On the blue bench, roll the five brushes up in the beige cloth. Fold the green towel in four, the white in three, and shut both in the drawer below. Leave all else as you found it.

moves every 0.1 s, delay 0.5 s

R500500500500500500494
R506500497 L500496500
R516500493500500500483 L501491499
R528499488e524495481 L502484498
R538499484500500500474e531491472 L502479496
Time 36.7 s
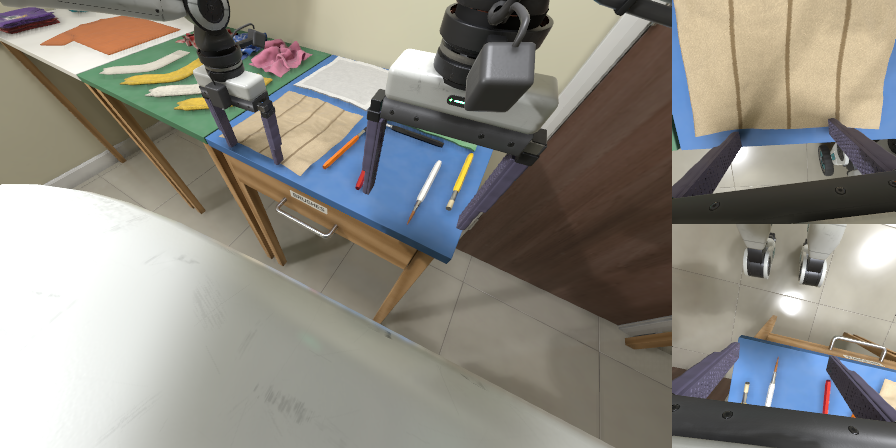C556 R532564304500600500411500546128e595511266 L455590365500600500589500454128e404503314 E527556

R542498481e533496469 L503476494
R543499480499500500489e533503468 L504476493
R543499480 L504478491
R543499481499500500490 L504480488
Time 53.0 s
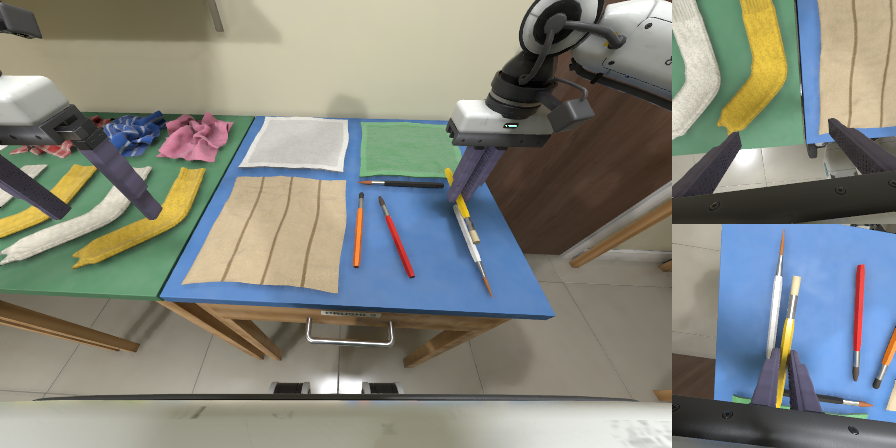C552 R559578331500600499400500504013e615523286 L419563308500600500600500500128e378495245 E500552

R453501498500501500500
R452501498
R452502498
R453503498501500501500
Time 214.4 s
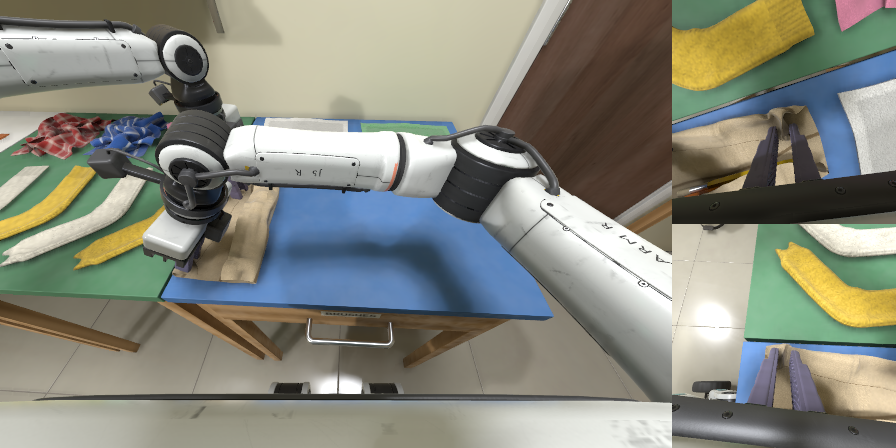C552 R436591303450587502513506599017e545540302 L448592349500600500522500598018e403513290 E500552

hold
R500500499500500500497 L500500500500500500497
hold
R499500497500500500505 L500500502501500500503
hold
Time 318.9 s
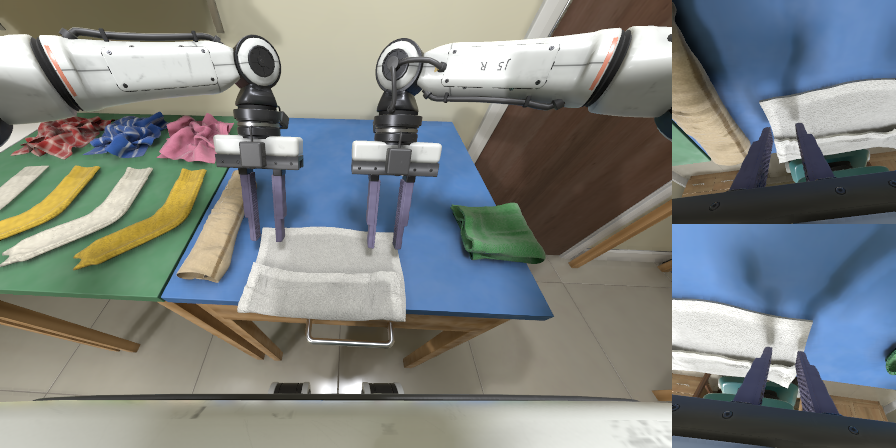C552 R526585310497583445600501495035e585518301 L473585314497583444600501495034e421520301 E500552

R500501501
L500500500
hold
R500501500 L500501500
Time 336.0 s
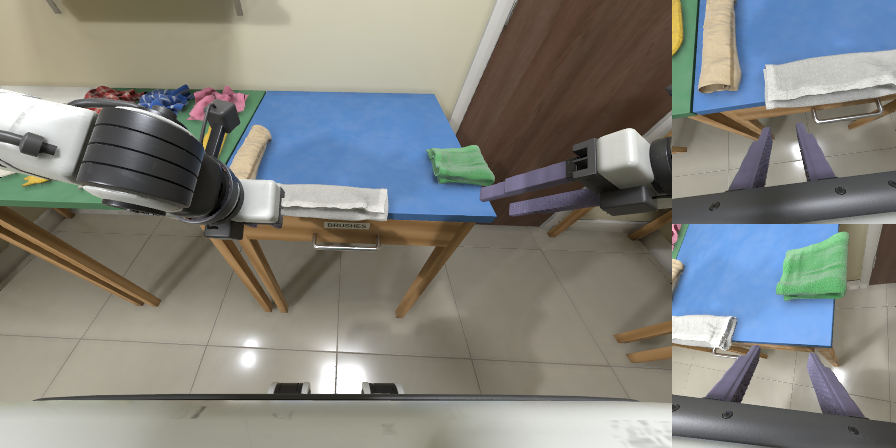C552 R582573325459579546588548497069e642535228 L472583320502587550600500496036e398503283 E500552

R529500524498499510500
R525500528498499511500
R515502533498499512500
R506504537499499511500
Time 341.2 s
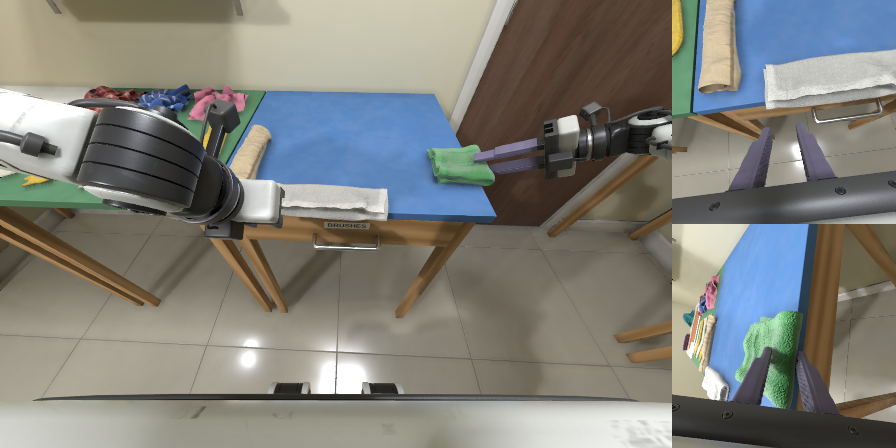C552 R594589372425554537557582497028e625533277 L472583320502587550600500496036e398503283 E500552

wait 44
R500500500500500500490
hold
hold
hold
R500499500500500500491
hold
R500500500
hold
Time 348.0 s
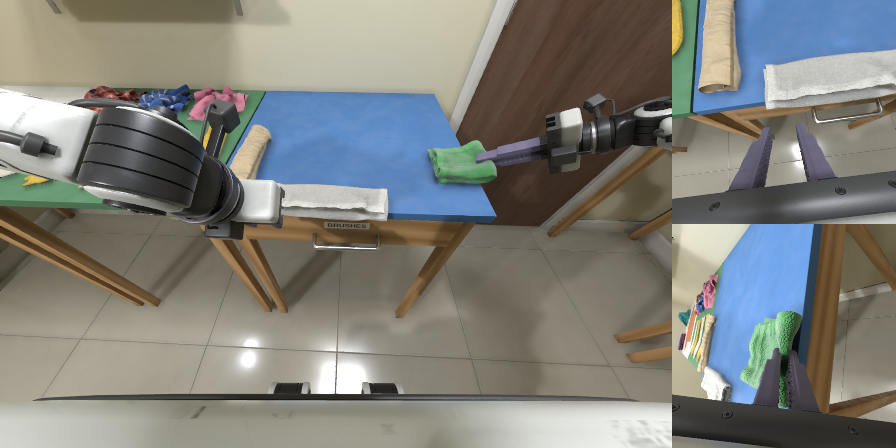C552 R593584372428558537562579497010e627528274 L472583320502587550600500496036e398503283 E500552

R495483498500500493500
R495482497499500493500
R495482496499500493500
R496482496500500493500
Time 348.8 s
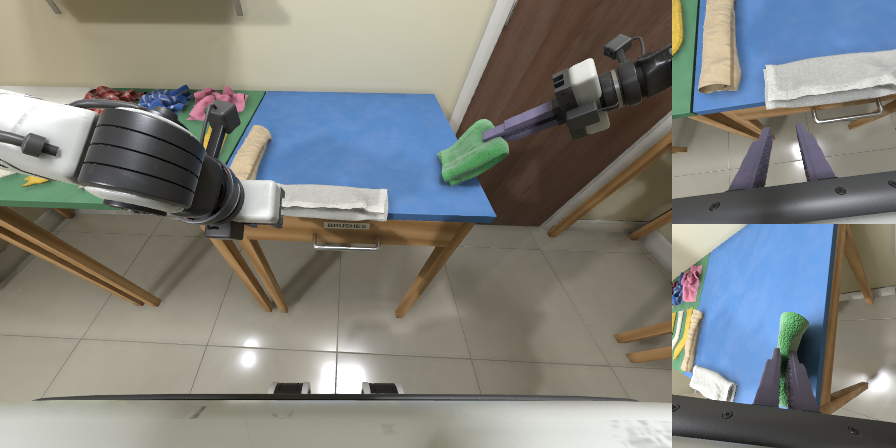C552 R589569370442573537577563497009e627514270 L472583320502587550600500496036e398503283 E500552

R499487491500500496500
R499490493
R499493496500500498500
R500496498
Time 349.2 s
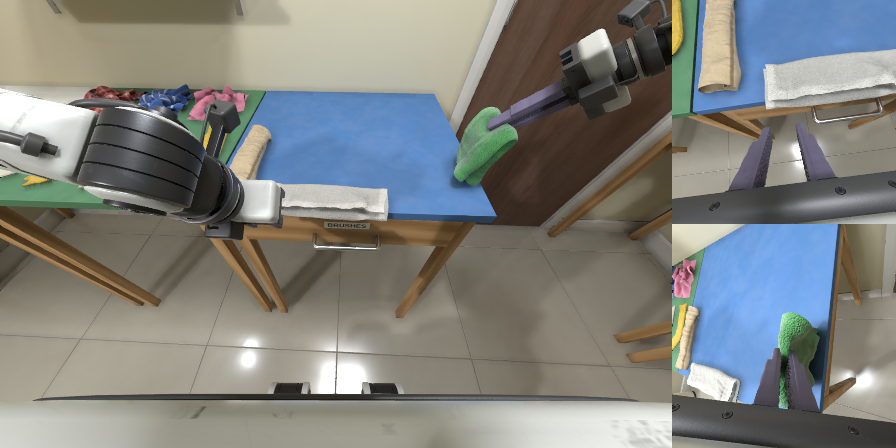C552 R588561368447577536582557497009e627511268 L472583320502587550600500496036e398503283 E500552

R500499499
hold
hold
hold
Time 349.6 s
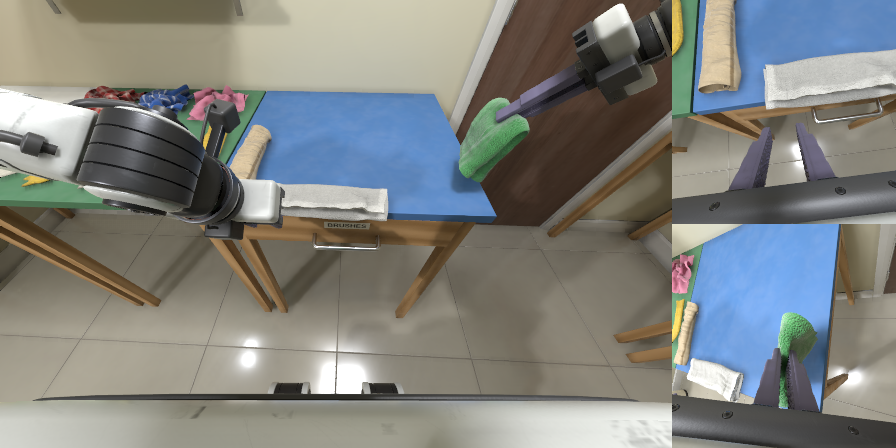C552 R587556364451579536584554496009e628508265 L472583320502587550600500496036e398503283 E500552

hold
hold
hold
B495500500
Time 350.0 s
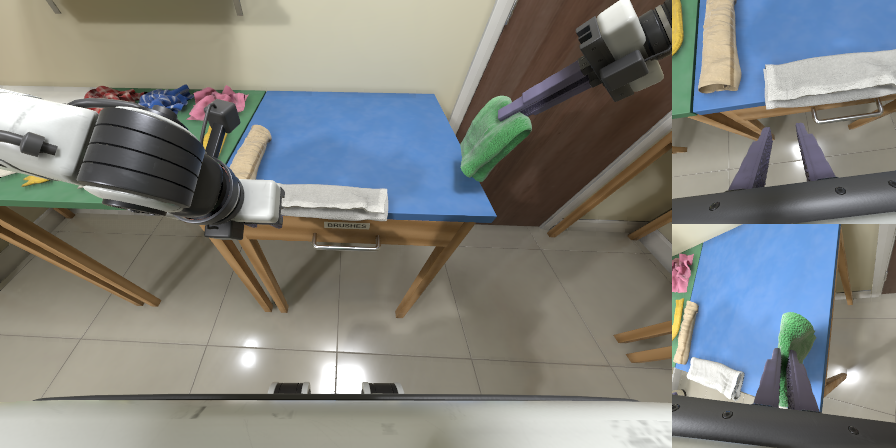C552 R587555364452580536585553497009e628508265 L472583320502587550600500496036e398503283 E500552

B483500500
B468500500
B455500500
B447500500
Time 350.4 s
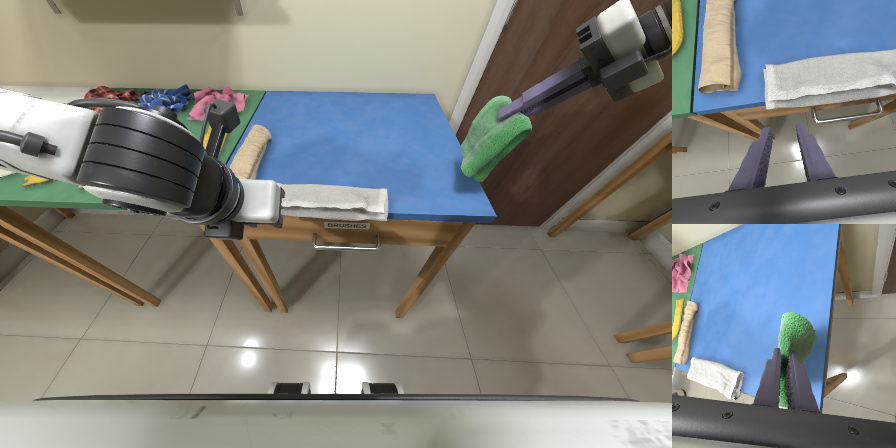C552 R587555364452580536585553497009e628508265 L472583320502587550600500496036e398503283 E500552

B442500500
B443500500
B448500501
B457500501
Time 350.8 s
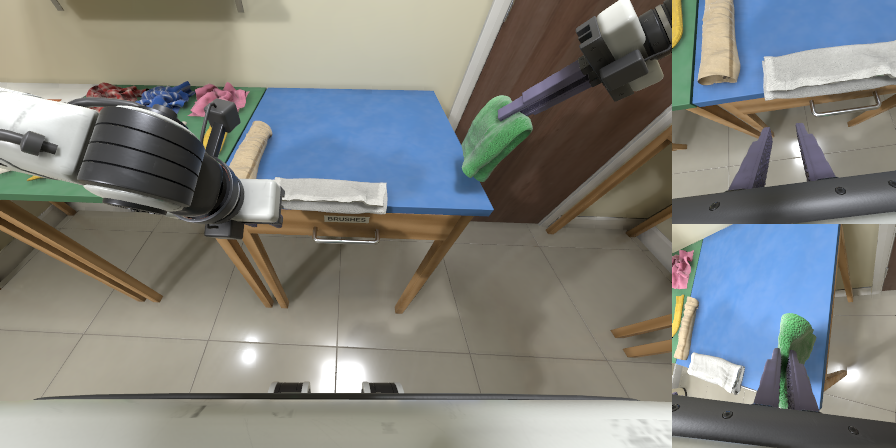C552 R587555364452580536585553496009e628508262 L472583320502587550600500496036e398503280 E500552

B470500500
B485500500
hold
hold
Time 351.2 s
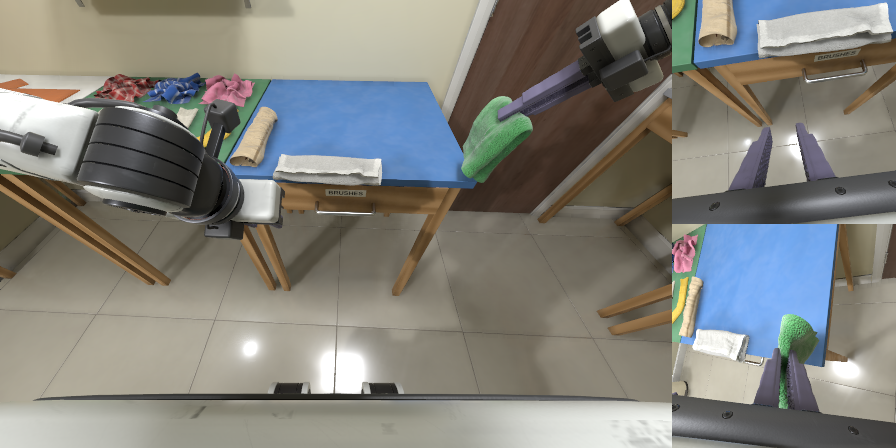C552 R587555364452579537585553497009e628508263 L472583320502586550600500496036e398503280 E500552

hold
hold
hold
hold
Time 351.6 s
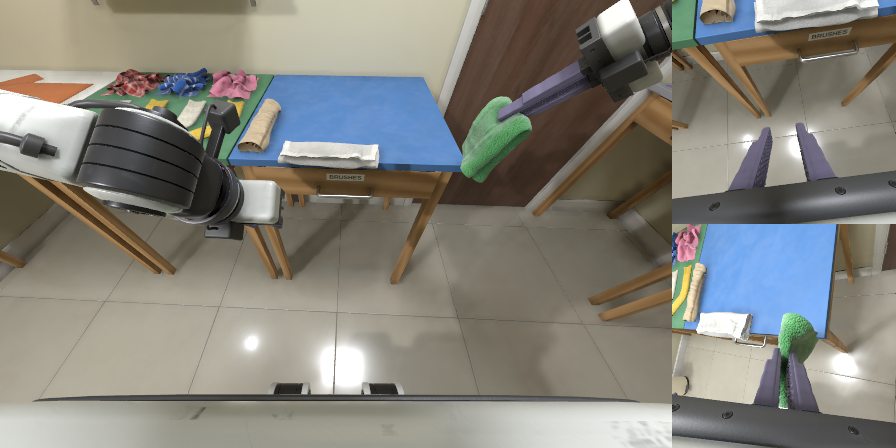C552 R587555364452579537585553497009e628508265 L472582320502586550600500496036e398503283 E500552

hold
hold
hold
hold
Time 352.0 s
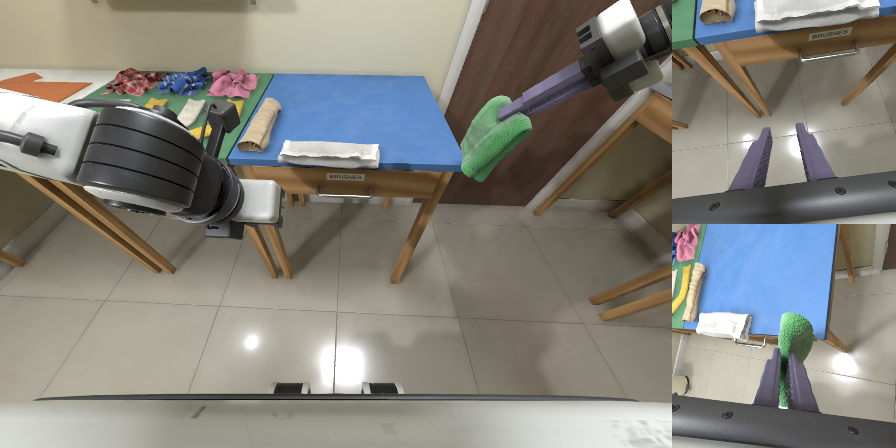C552 R587555364452580536585553497009e628508265 L472583320502587550600500496036e398503283 E500552

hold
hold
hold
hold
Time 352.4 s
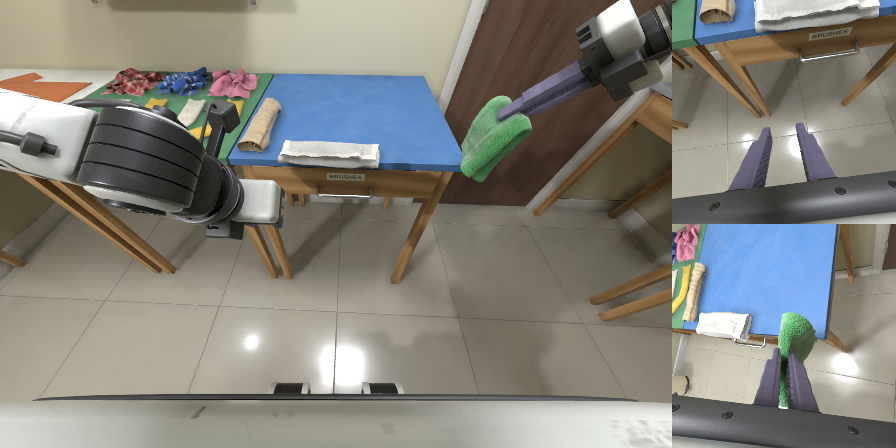C552 R587555364452580536585553497009e628508265 L472583320502587550600500496036e398503283 E500552

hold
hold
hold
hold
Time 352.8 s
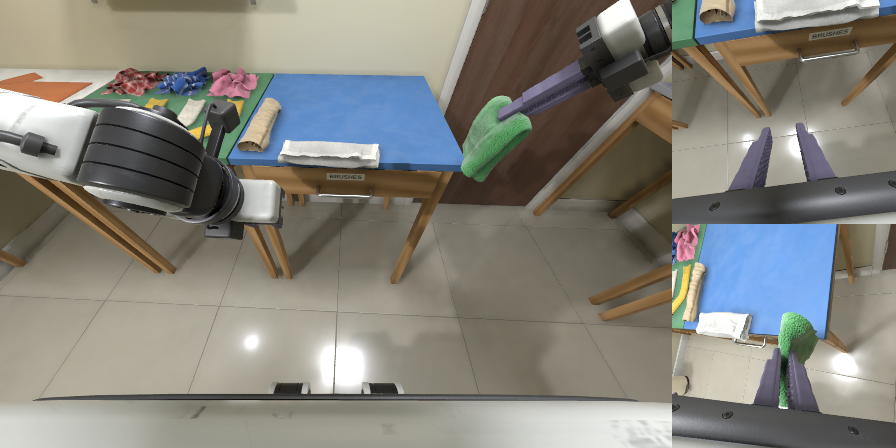C552 R587555364452580536585553497009e628508265 L472583320502587550600500496036e398503283 E500552

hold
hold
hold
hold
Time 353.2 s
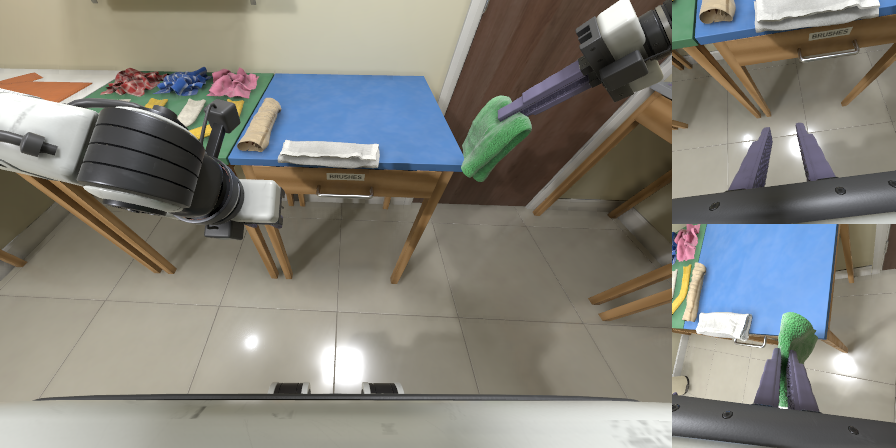C552 R587555364452580536585553497009e628508265 L472583320502587550600500496036e398503283 E500552

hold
L503501502501503502500
L506503505501507504500
L509504507501510507500
L512505509502512508500
L513506511502513508500
L513507512502513508500
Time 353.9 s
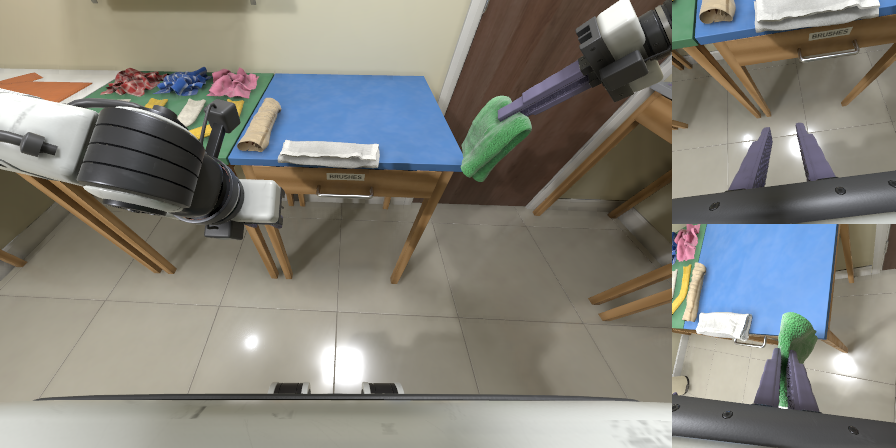C552 R587555364452580536585553497009e628508265 L472583320502586551600501494036e399503283 E500552

L513507512502514509500
L513507512502514509500
L513507513502513508500e518498508
L513508514503513508497
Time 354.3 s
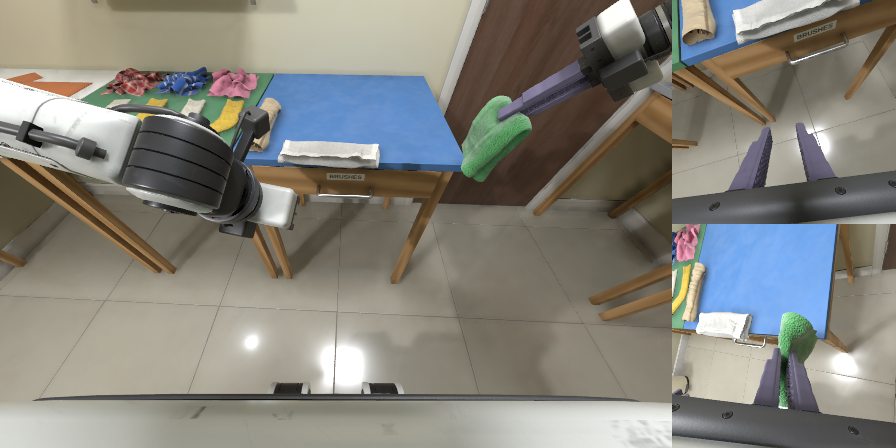C552 R587555364452580536585553496009e628508265 L477585324501585552597512477036e405503288 E500552

L514508514503514508500
L514508514502514509500
L514508515502513508500
L514509515502513508500
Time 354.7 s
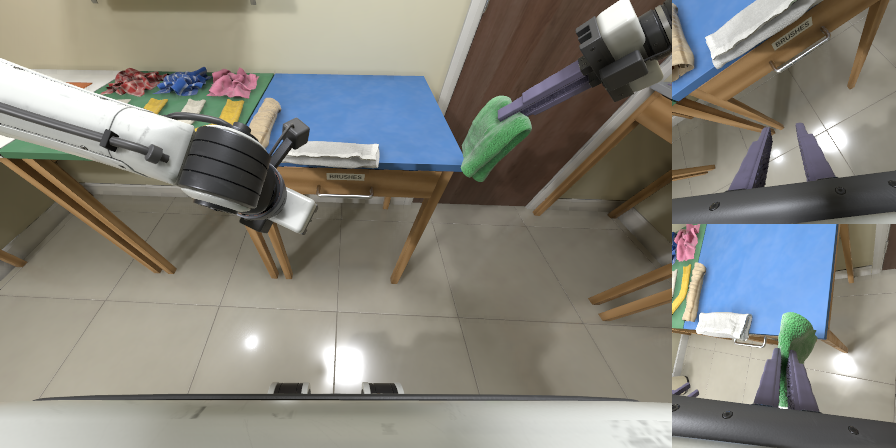C552 R587555364452580536585553496009e628508265 L483588329501584554587526459036e413503292 E500552

L514510515502513508500
L514509516503513509500
L514510517503513509500
L516510517503513509500e522503506
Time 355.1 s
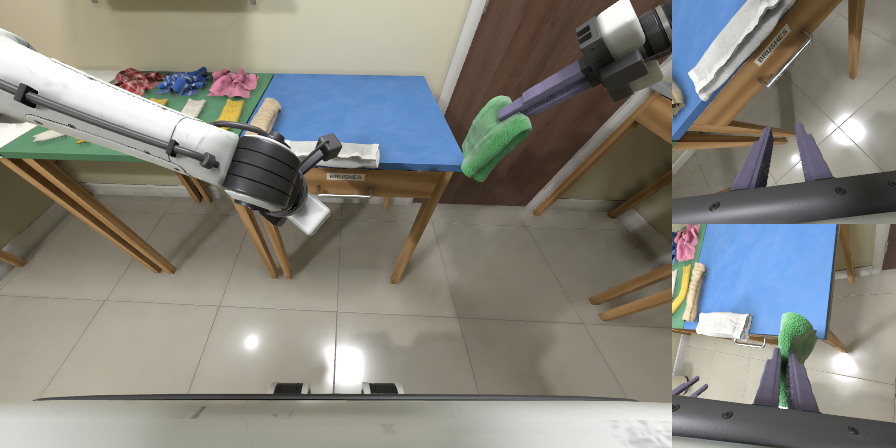C552 R587555364452580536585553496009e628508265 L489592336501582557573538443033e420504296 E500552

L517510518503513510500e525502505
L518510519503512510500
L518511521503512509500
L518512521503512509500
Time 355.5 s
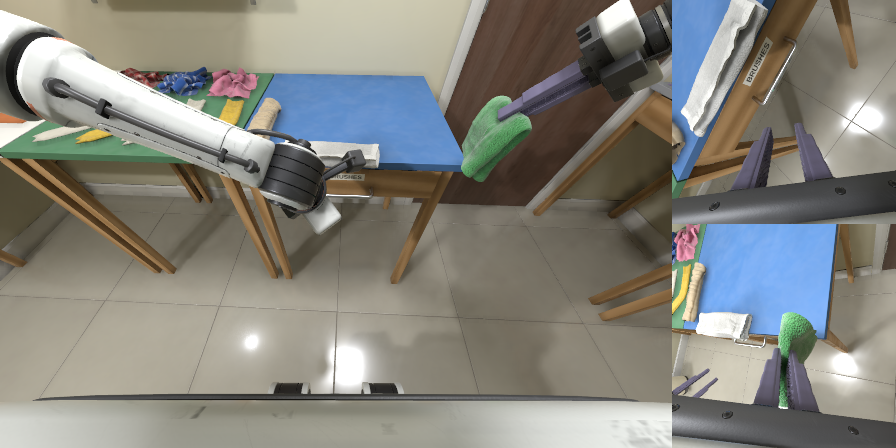C552 R587555364452580536585553496009e628508265 L495596343502580559555549432033e428506299 E500552

L517512522503513510500
L515513522503513510500
L512514522503512509500
L510516522503512509500
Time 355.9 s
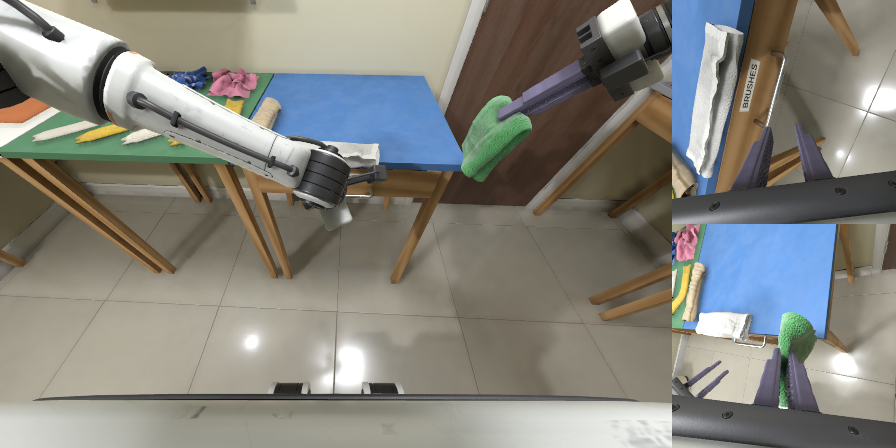C552 R587555364452580536585553496009e628508265 L502601352501578562533558426033e439508301 E500552

L506517521503509507500e507523505
L503516519502506504500e502524505
L501514515e498520503
L501511511e497521503
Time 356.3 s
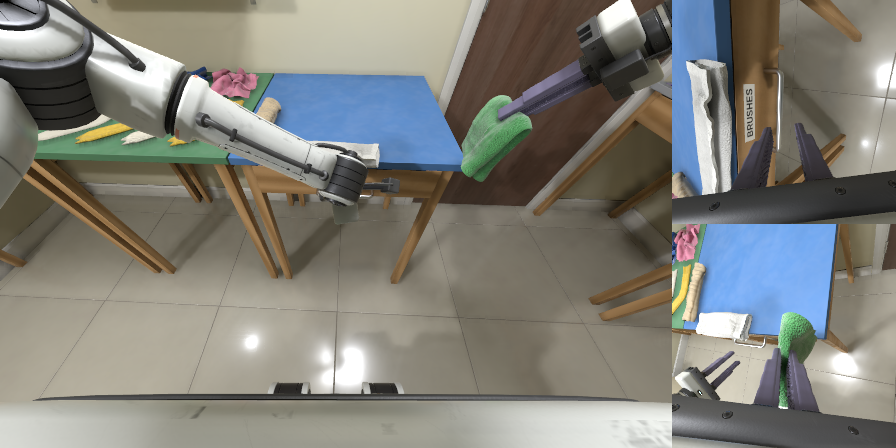C552 R587555364452580536585553496009e628508265 L509607361502576565509565424033e448513303 E500552

L500506506
L499502502500500500500
hold
hold
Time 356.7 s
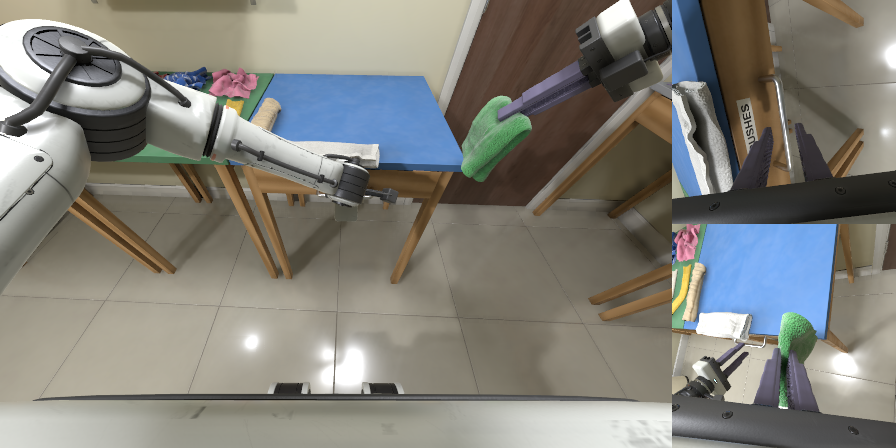C552 R587555364452580536585553497009e628508265 L511614369503575567497567426033e450522304 E500552

hold
hold
hold
hold
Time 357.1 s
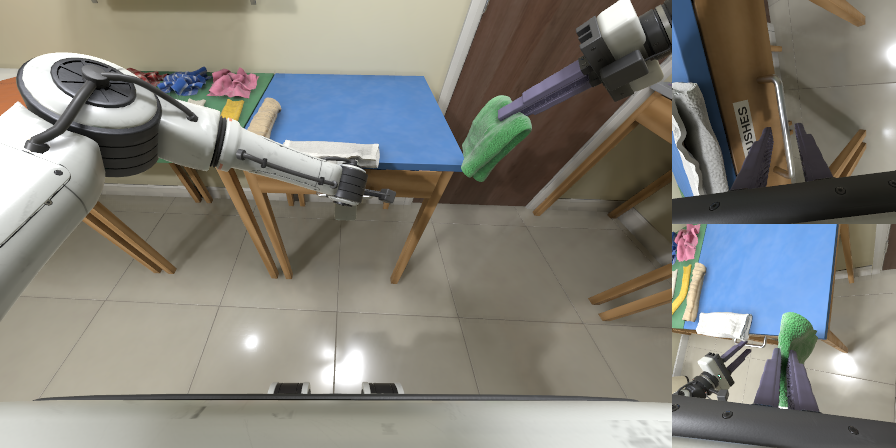C552 R587555364452580536585553497009e628508265 L511616371503575567497567426033e449526305 E500552

L500504504
L500508508
L500511509
L501510508
L501506505
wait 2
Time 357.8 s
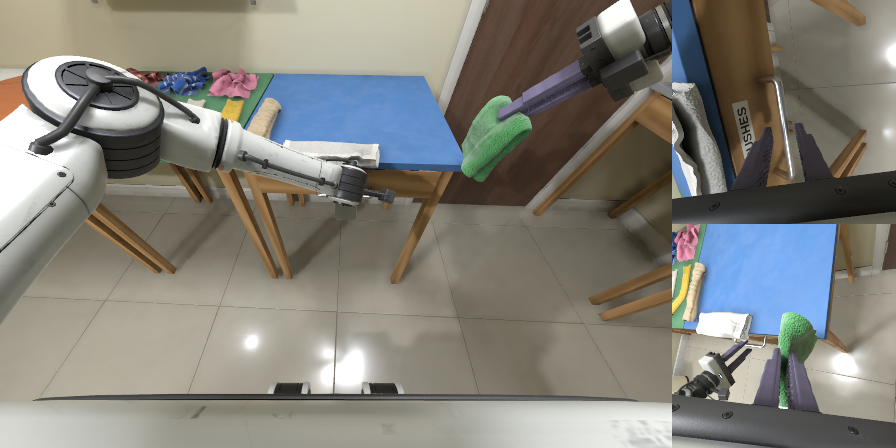C552 R587555364452580536585553496009e628508265 L511617373503575567497567425033e450527305 E500552

hold
L500500500500500500467
hold
hold
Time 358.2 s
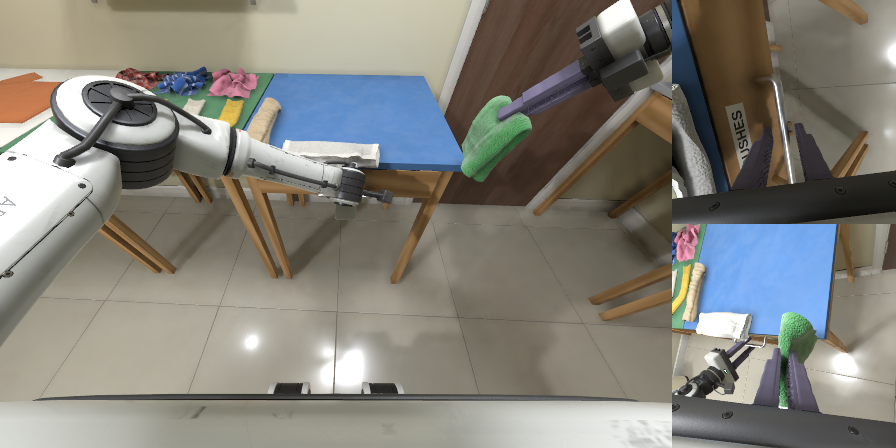C552 R587555364452580536585553497009e628508265 L511620375503575567497567426033e451530305 E500552

hold
hold
hold
hold
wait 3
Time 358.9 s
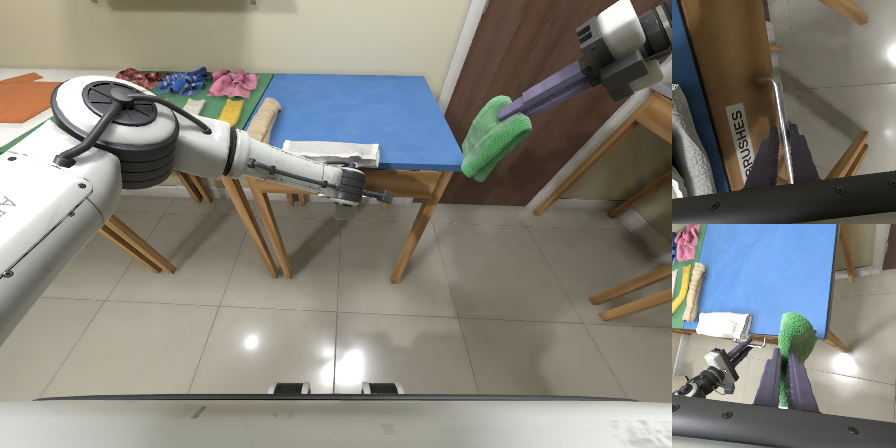C552 R587555364452580536585553497009e628508265 L511620375503575566497566425011e451530305 E500552

L500499498
L500499495
L500499492
L500499489
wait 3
L499499490
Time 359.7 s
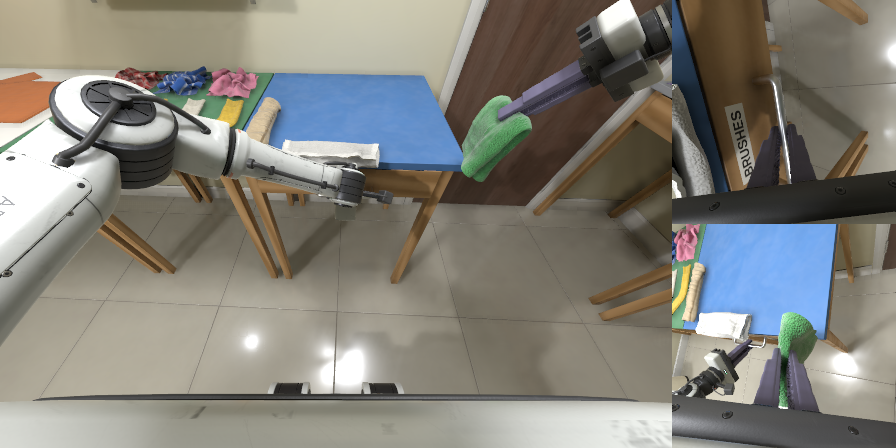C552 R587555364452580536585553496009e628508265 L511620374503574567497567426012e450530305 E500552

L499499484498500500500
L499500478
L499500475497500500500
L499500473496500500500
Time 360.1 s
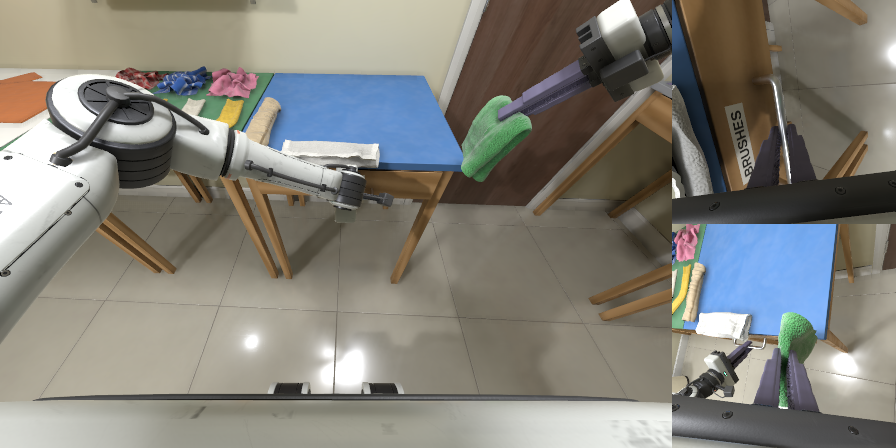C552 R587555364452580536585553496009e628508265 L511620373503574567497567426012e450530305 E500552

L499500473495500500500e497489499
L499500473495500501500e497489499
L499500473496500501500
L499500472496500500500
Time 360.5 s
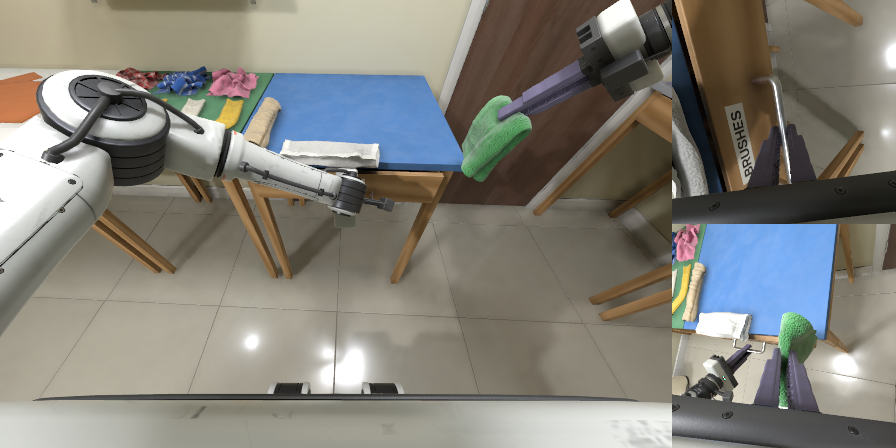C552 R587555364452580536585553496009e628508265 L511620367503575566497566425012e448528305 E500552

L499500472496500500500
L499500473495500501500
L499500473495500501500
L499500472496500501500
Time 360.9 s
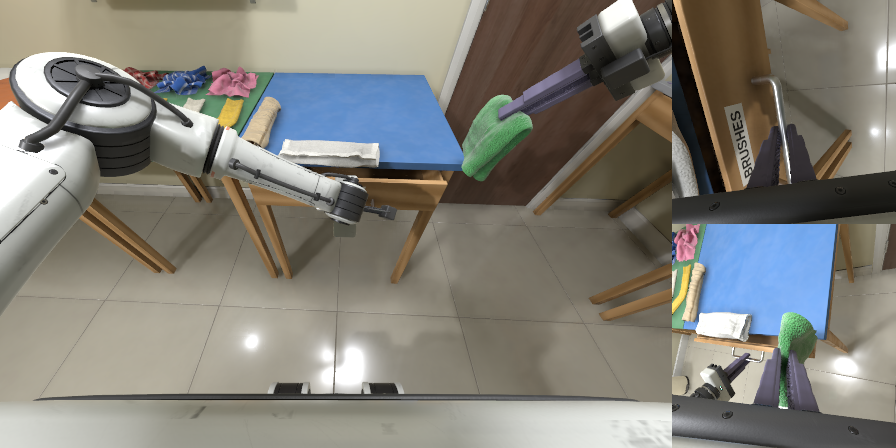C552 R587555364452580536585553496009e628508265 L510620358503578563497563422012e447526305 E500552

L499500472496500500500
L499500473496500500500e501492499
L499500476496500500500e502492499
L499500480496500501500e498498500
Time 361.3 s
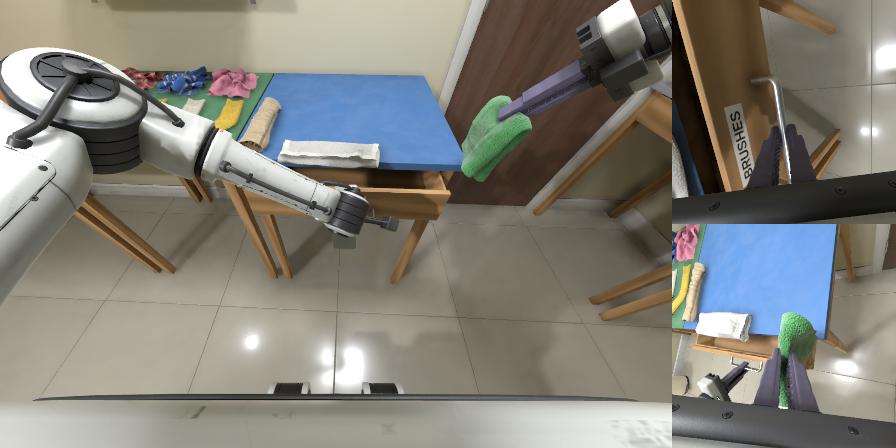C552 R587555364452580536585553496009e628508265 L510620349502580559497559420012e446524305 E500552

L499500483e498499500
L500500487
hold
hold
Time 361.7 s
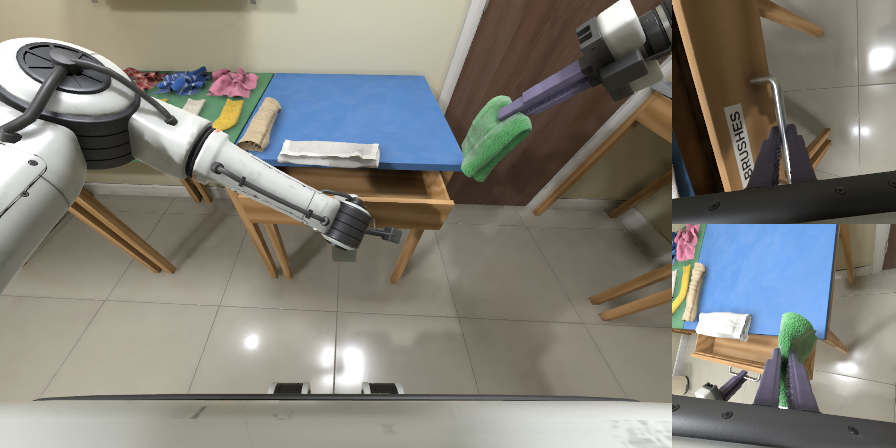C552 R587555364452580536585553496009e628508265 L509620341502582557497557418012e446522304 E500552

hold
hold
L500500490498500500500
L500500488497500500500
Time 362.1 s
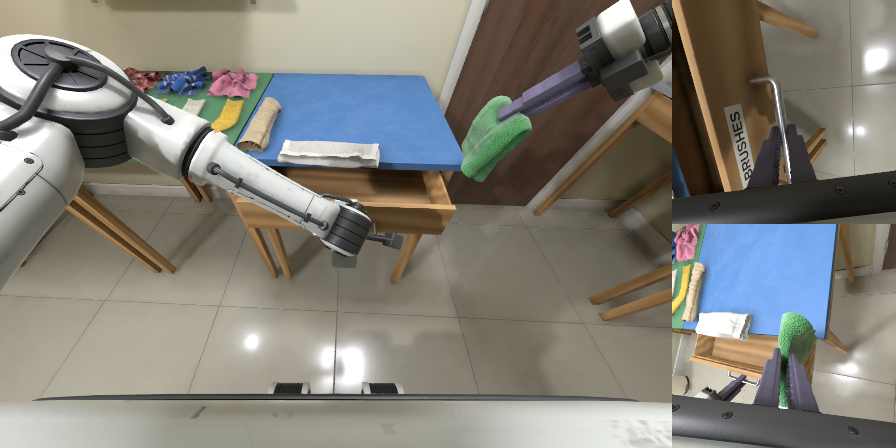C552 R587555364452580536585553496009e628508265 L509620339502583556497556417012e445523304 E500552

L500500487
L500500487497500500500
L500500486
L500500486497500500500
L500500486
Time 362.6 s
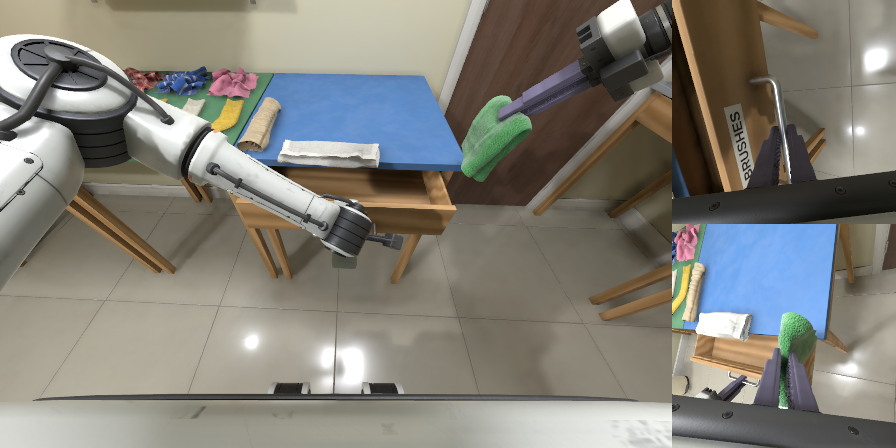C552 R587555364452580536585553496009e628508265 L509620338502583555497555417012e445522304 E500552

L500500486497501500500
L500500486496501500500
L500500487
L500500486497500500500
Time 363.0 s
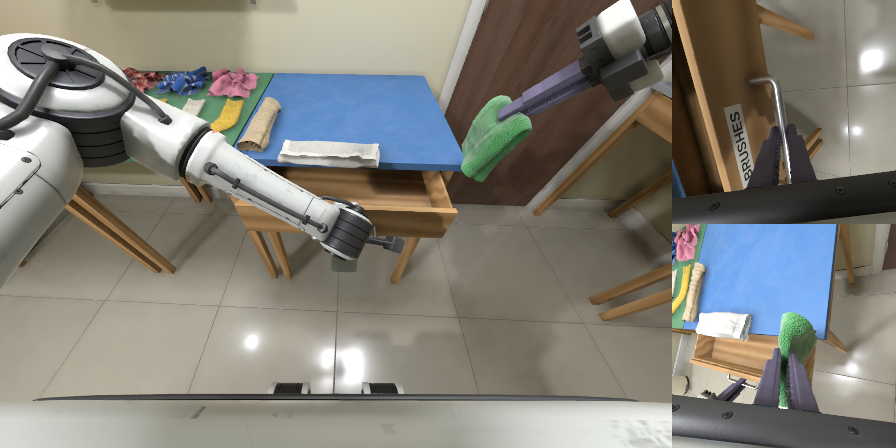C552 R587555364452580536585553496009e628508265 L509620335502584554497554416012e445522304 E500552

L500500486497500500500
L500500486
L500500487497500500500
L500500486
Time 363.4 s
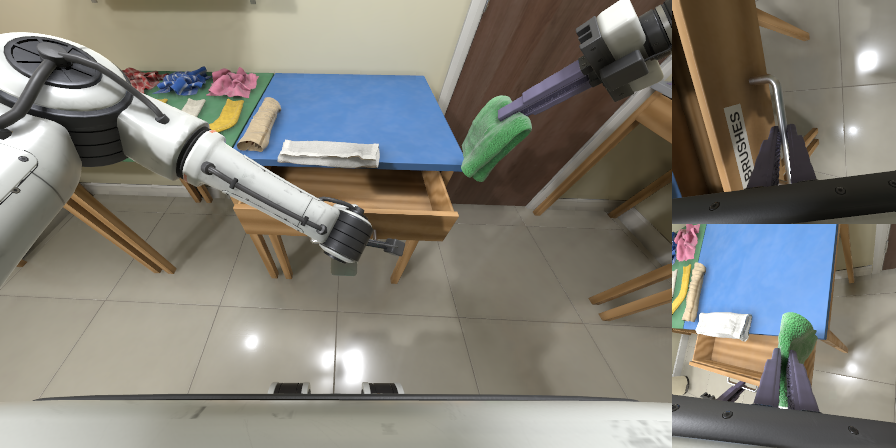C552 R587555364452580536585553496009e628508265 L509620332502585552497552415012e445522304 E500552

L500500486497500500500
L500500486496501500500
L500500486
L500500486497500500500
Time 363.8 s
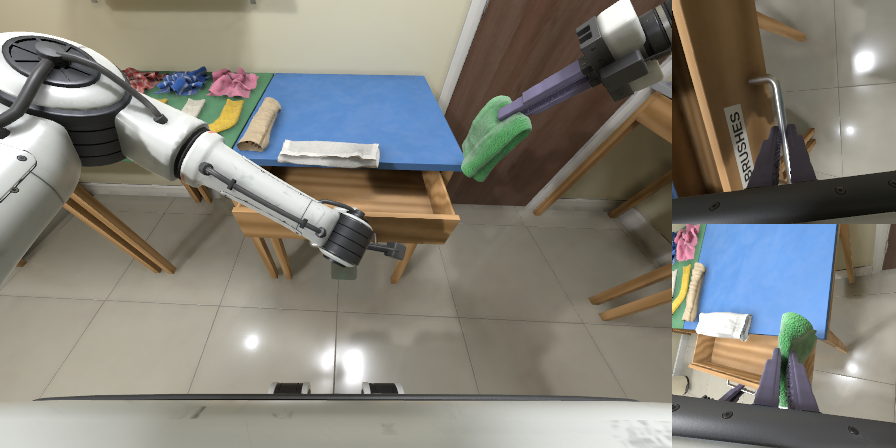C552 R587555364452580536585553496009e628508265 L509620330502586551497551414012e445522304 E500552

L500500486497500500500
L500500486
L500500486497500500500
L500500486
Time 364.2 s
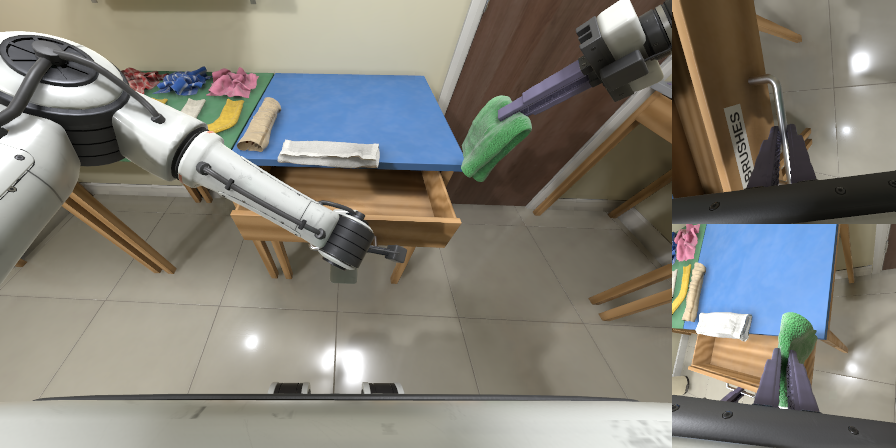C552 R587555364452580536585553496009e628508265 L509620327502587549497549413012e444522304 E500552

L500501486496500500500
L500501486e503495499
L500501486e501496500
L500501486497501501500
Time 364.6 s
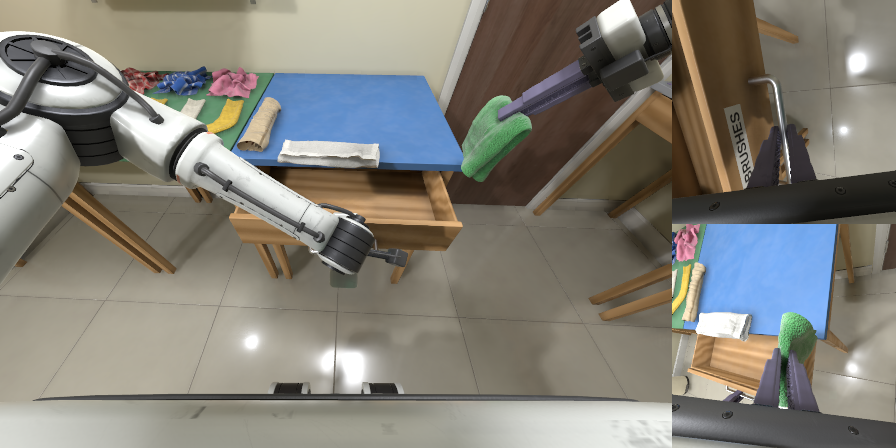C552 R587555364452580536585553496009e628508265 L509620325502588548497548412012e444522304 E500552

L500501486496501501500
L500501485
L500501485496500500500
L500501486
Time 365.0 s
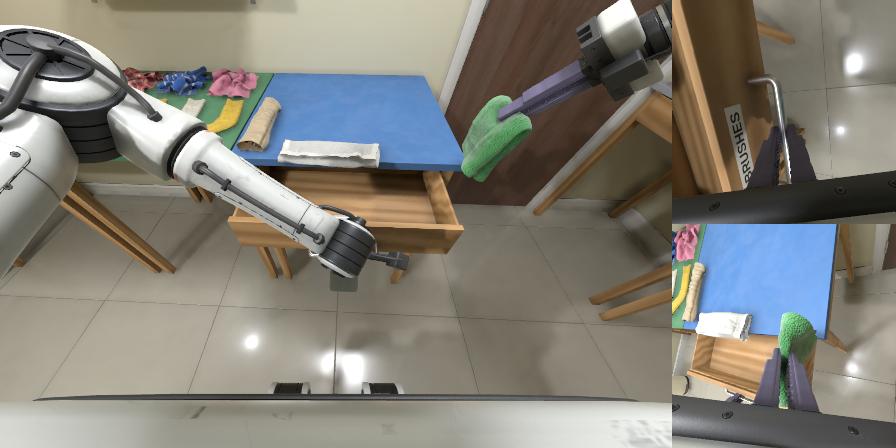C552 R587555364452580536585553496009e628508265 L509620322502588547497547412012e445521304 E500552

L500501486
L500501485497501500500
L500501486496501500500
L500501486
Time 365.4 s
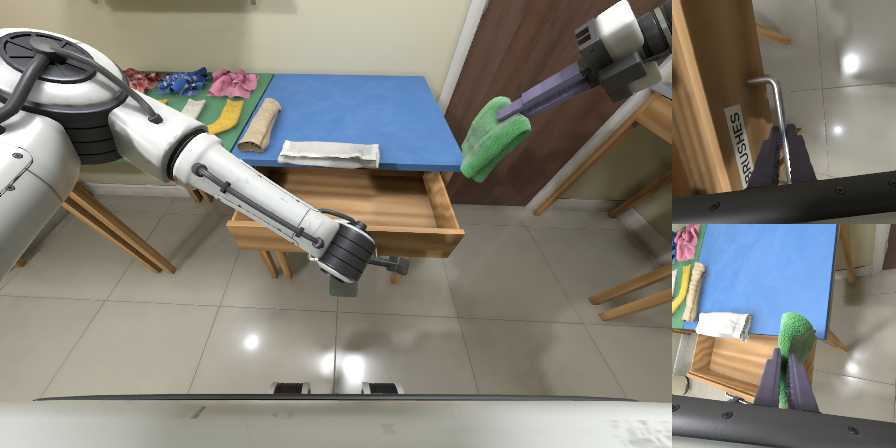C552 R587556364452580536585553496009e628508265 L509621319502589545496545411012e445521304 E500552

L500501486496500500500
L500501485
L500501485496500500500
L500501485
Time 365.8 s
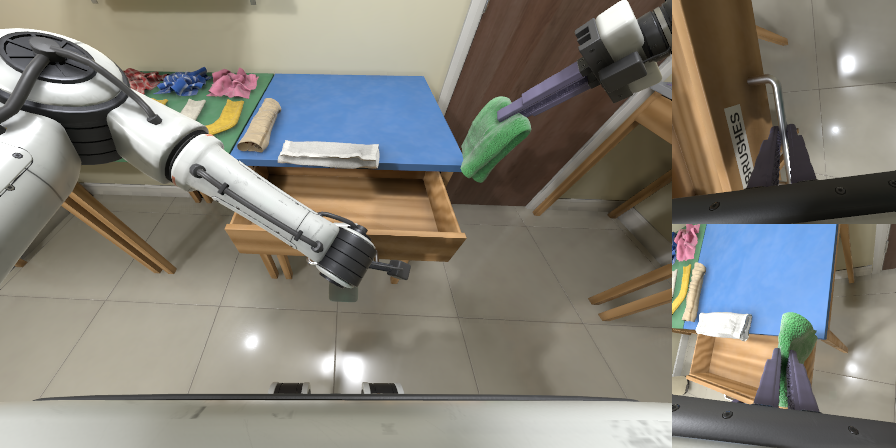C552 R587556364452580536585553496009e628508265 L508621317502590543496543410012e445522304 E500552

L500501486496501500500
L500501486
L500501486
L500501485496500500500
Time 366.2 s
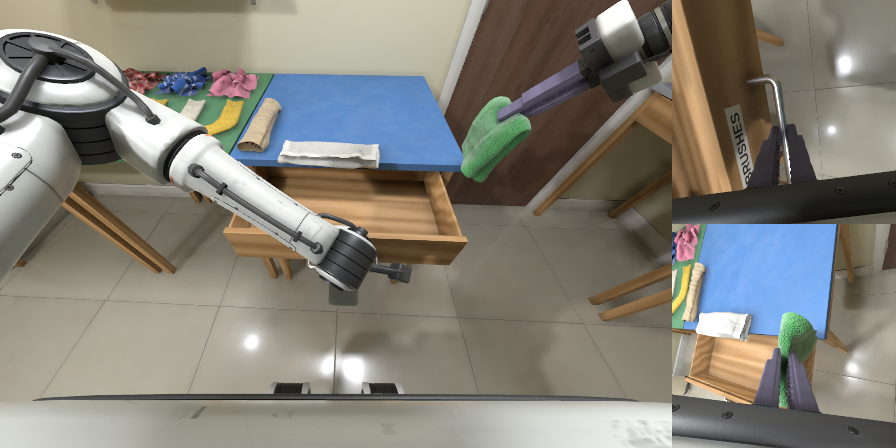C552 R587556364452580536585553496009e628508265 L508621314502591542497542409012e445522304 E500552

L500501485
L500501485
L500501485496501500500
L500501486
